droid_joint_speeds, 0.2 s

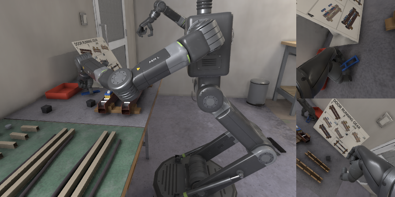R joints 110 95 -72 122 96 -85 19, 349 -401 1106, -1 0 -100, 98 17 -1, 19, tips 17 23 106, 17 70 108, 6 43 74, -10 40 66, -22 39 59. L joints 63 18 -54 71 64 -66 -17, 594 33 850, 0 0 -100, -57 82 0, 21, tips 17 -22 106, 17 -72 107, 6 -43 74, -10 -41 66, -22 -39 60. Torso joints 266. Base. Camera 125 901 1196, 15 -91 -38, -99 -15 -3

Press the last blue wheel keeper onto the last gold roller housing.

[0.00, 0.00, 0.00, 0.00, 0.00, 0.00, 0.00, 0.80, 0.000, 0.000, 0.000, 0.000, 0.000, 0.000, 0.000, 0.000, 0.000, 0.000, 0.000, 0.000, 0.000, 0.000, 0.000, -0.03, -0.01, -0.01, -0.04, -0.01, 0.04, -0.03, 0.78, 0.000, 0.000, 0.000, 0.000, 0.000, 0.000, 0.000, 0.000, 0.000, 0.000, 0.000, 0.000, 0.000, 0.000, 0.000, 0.000, 0.000, 0.000, 0.00]
